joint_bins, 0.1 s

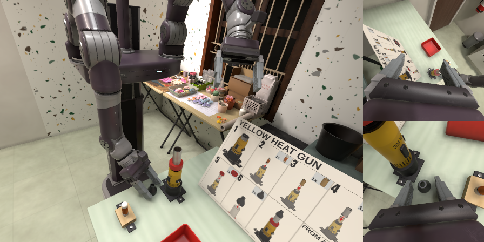R joints 4 55 65 64 146 47 -4, 454 -129 820, 58 36 -73, 53 -85 0, 57. L joints -4 13 22 100 77 25 78, 554 59 1217, 54 -45 -70, -64 -77 0, 94. Torso joints 853. Base. Camera 817 -342 1363, -65 55 -52, 60 80 10

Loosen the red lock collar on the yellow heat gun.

128 116 131 137 128 128 128 154 121 136 119 131 107 124 145 241 128 128 128 128
